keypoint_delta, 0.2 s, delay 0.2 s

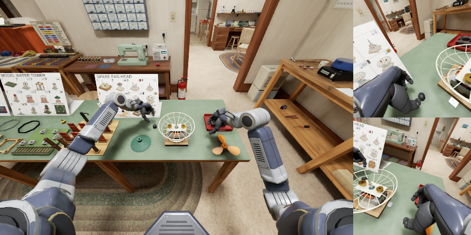R 171 471 400, -40 92 2, 3 -1 100, 31, tips 15 15 124, 15 79 125, 7 43 74, -10 40 66, -21 39 60. L -164 519 523, 33 94 -12, -34 0 -94, 26, tips 15 -18 124, 15 -76 125, 6 -43 74, -10 -41 66, -22 -39 60. Base. Head 0 45. Camera 609, 0 71 71, 100 1 0

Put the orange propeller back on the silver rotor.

R545516501525503472494503477t500499501i500500500m500500500r500500499l500500500 L498534501495500496499500504t500500500i500500500m500500500r500500500l500501499 B500500500 E499500
